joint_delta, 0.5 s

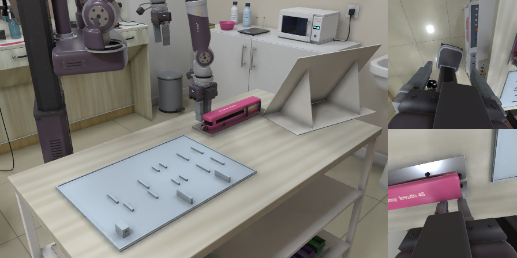R joints 17 32 48 91 -2 9 52, 369 -287 42, 0 0 -100, -92 -38 1, 26. L joints -14 16 3 137 9 20 10, 333 107 236, 5 -7 -100, 8 -99 7, 94. Torso joints 818. Base. Camera -70 -1414 572, 30 85 -43, 94 -34 0

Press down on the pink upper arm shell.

R485477507523498494517500 L500500500500500500499500 B500500500
